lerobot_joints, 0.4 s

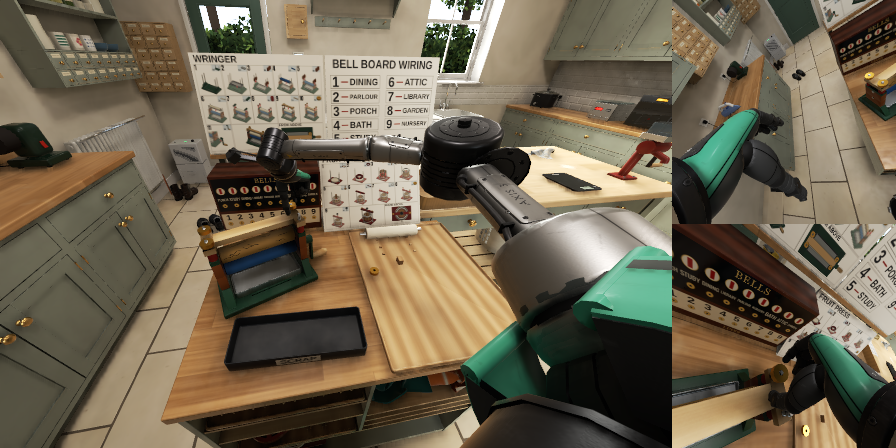R joints 101 32 -105 75 -117 78 -95, 635 -207 233, 0 0 -100, 80 -60 0, 32, tips 15 14 124, 15 80 125, 6 44 74, -10 40 66, -21 39 59. L joints 7 120 24 105 113 -74 26, 419 338 505, 0 0 -100, -100 0 0, 96, tips 15 12 123, 21 -106 124, 4 -106 125, -13 -107 122, -28 -104 102. Torso joints 360. Base. Head -29 35. Camera 89 -42 574, 70 -40 -59, -49 -87 1
{"right_j1.pos": 101.4, "right_j2.pos": 31.7, "right_j3.pos": -104.6, "right_j4.pos": 75.1, "right_j5.pos": -117.0, "right_j6.pos": 77.9, "right_j7.pos": -94.8, "right_grip.pos": 34, "right_thumb_x.pos": 15.1, "right_thumb_y.pos": 14.4, "right_thumb_z.pos": 123.9, "right_index_x.pos": 14.7, "right_index_y.pos": 79.5, "right_index_z.pos": 125.2, "right_middle_x.pos": 5.8, "right_middle_y.pos": 43.7, "right_middle_z.pos": 73.9, "right_ring_x.pos": -9.7, "right_ring_y.pos": 40.5, "right_ring_z.pos": 66.3, "right_little_x.pos": -21.4, "right_little_y.pos": 39.3, "right_little_z.pos": 59.4, "left_j1.pos": 7.2, "left_j2.pos": 120.2, "left_j3.pos": 24.4, "left_j4.pos": 104.7, "left_j5.pos": 112.8, "left_j6.pos": -74.3, "left_j7.pos": 25.9, "left_grip.pos": 100, "left_thumb_x.pos": 15.0, "left_thumb_y.pos": 12.0, "left_thumb_z.pos": 123.1, "left_index_x.pos": 21.1, "left_index_y.pos": -105.6, "left_index_z.pos": 124.2, "left_middle_x.pos": 4.0, "left_middle_y.pos": -106.2, "left_middle_z.pos": 125.3, "left_ring_x.pos": -12.5, "left_ring_y.pos": -106.9, "left_ring_z.pos": 121.5, "left_little_x.pos": -28.1, "left_little_y.pos": -104.4, "left_little_z.pos": 102.2, "t1.pos": 360.5, "forward.pos": 0.0, "left.pos": 0.0, "turn_left.pos": 0.0, "pan.pos": -29.3, "tilt.pos": 34.9}

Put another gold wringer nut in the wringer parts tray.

{"right_j1.pos": 101.2, "right_j2.pos": 31.7, "right_j3.pos": -104.6, "right_j4.pos": 74.8, "right_j5.pos": -117.2, "right_j6.pos": 77.5, "right_j7.pos": -94.9, "right_grip.pos": 31, "right_thumb_x.pos": 15.1, "right_thumb_y.pos": 17.4, "right_thumb_z.pos": 123.9, "right_index_x.pos": 14.7, "right_index_y.pos": 76.4, "right_index_z.pos": 125.2, "right_middle_x.pos": 5.8, "right_middle_y.pos": 43.5, "right_middle_z.pos": 73.5, "right_ring_x.pos": -9.8, "right_ring_y.pos": 40.4, "right_ring_z.pos": 65.5, "right_little_x.pos": -21.3, "right_little_y.pos": 39.3, "right_little_z.pos": 59.5, "left_j1.pos": 7.2, "left_j2.pos": 120.2, "left_j3.pos": 24.5, "left_j4.pos": 104.6, "left_j5.pos": 112.8, "left_j6.pos": -74.3, "left_j7.pos": 25.8, "left_grip.pos": 100, "left_thumb_x.pos": 15.0, "left_thumb_y.pos": 12.0, "left_thumb_z.pos": 123.1, "left_index_x.pos": 21.1, "left_index_y.pos": -105.6, "left_index_z.pos": 124.2, "left_middle_x.pos": 4.0, "left_middle_y.pos": -106.2, "left_middle_z.pos": 125.3, "left_ring_x.pos": -12.5, "left_ring_y.pos": -106.9, "left_ring_z.pos": 121.5, "left_little_x.pos": -28.1, "left_little_y.pos": -104.4, "left_little_z.pos": 102.2, "t1.pos": 360.5, "forward.pos": 0.0, "left.pos": -0.2, "turn_left.pos": 0.0, "pan.pos": -29.3, "tilt.pos": 34.9}
